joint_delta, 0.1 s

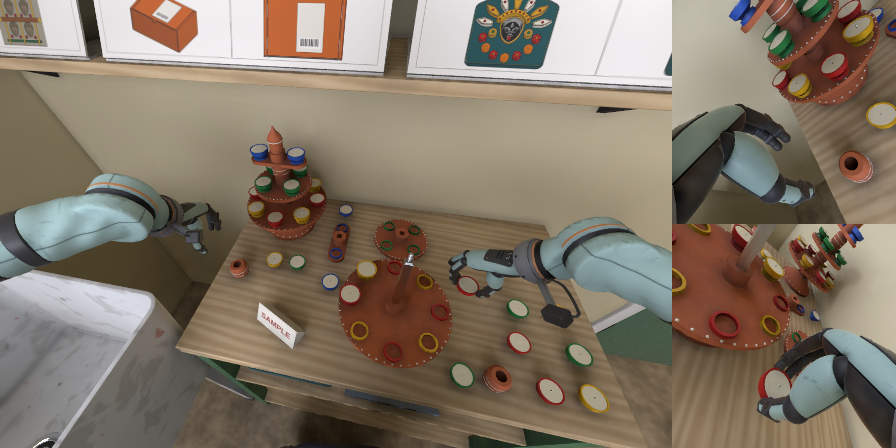R joints 37 76 -29 126 94 -66 21, 446 -223 852, 0 -1 -100, 64 77 0, 32, tips 13 16 104, 18 60 105, 4 61 105. L joints 53 82 -42 124 77 -81 84, 512 287 884, 0 0 -100, -100 -1 0, 49, tips 13 -9 104, 18 -70 106, 3 -70 105. Torso joints 176. Base. Camera 191 5 1290, 67 5 -74, 6 -100 -1

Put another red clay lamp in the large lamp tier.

R614447449503501424605485t501510498i500493499m500496499 L500500500500500501499499t500500500i500501500m500501500 B500500500
